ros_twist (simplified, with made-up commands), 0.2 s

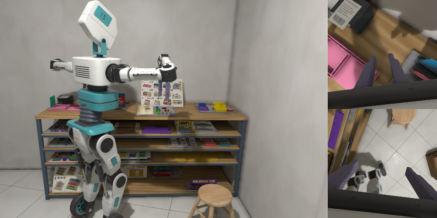R 348 -330 239, 0 0 -100, -48 -88 0, 128. L 324 633 133, 1 46 -89, 100 -4 -1, 34. Base. Camera -847 -1344 565, 74 62 -26, 65 -76 2

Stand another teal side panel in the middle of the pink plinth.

right_twist: {linear: {x: 0.000, y: 0.000, z: 0.000}, angular: {x: 0.00, y: 0.00, z: 0.00}}
right_gripper: {position: 0.128}
left_twist: {linear: {x: 0.111, y: -0.115, z: 0.025}, angular: {x: -0.38, y: 0.05, z: -0.59}}
left_gripper: {position: 0.034}
cmd_vel: {linear: {x: 0.000, y: 0.000}, angular: {z: 0.00}}
